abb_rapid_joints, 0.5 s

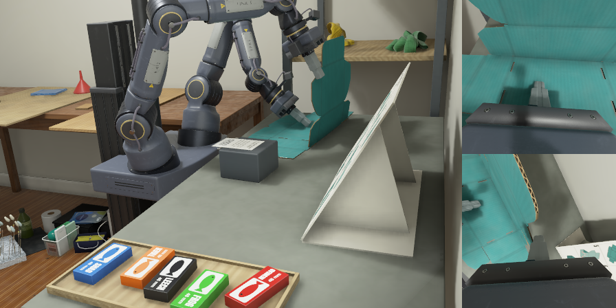R joints -23 32 20 71 -37 68 -24, 550 11 1013, 42 15 -90, 86 -38 34, 0. L joints 0 16 10 139 -134 36 123, 451 195 818, 77 6 -64, -1 -99 -10, 0. Torso joints 358. Base. Camera 942 -1290 1237, -44 84 -31, 89 45 -6
T_ROB_R: MoveAbsJ [-22.6,32.5,19.9,70.7,-36.8,68.1,-24.3], vmax, fine, tool0;
T_ROB_R: g_MoveTo 0.0;
T_ROB_L: MoveAbsJ [-0.3,16.1,9.8,139.5,-134.1,36.2,123.5], vmax, fine, tool0;
T_ROB_L: g_MoveTo 0.0;
Set_torso [358.3];
Set_base [0.0,0.0,0.0];

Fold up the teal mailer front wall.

T_ROB_R: MoveAbsJ [-24.2,31.1,21.0,73.4,-34.4,72.4,-25.4], vmax, fine, tool0;
T_ROB_L: MoveAbsJ [-9.1,18.2,5.3,126.7,-81.5,34.9,74.8], vmax, fine, tool0;
T_ROB_L: g_MoveTo 0.4;
Set_torso [357.1];
Set_base [-0.1,0.1,0.0];
